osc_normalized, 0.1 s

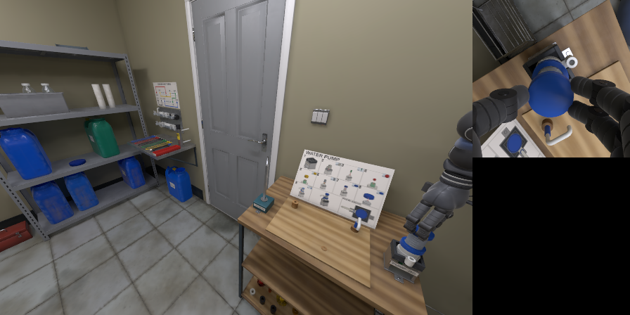R 800 -191 206, -2 0 -100, -83 55 1, 43, tips 0 -35 176, 15 30 178, -15 30 177. Base. Camera 128 53 641, 70 57 -42, 63 -78 -1

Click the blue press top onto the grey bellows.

[0.000, 0.000, 0.000, 0.000, 0.000, 0.000, 0.40, 0.000, -0.010, 0.001, 0.000, 0.007, 0.001, 0.000, 0.008, 0.001, 0.000, 0.000, 0.000]
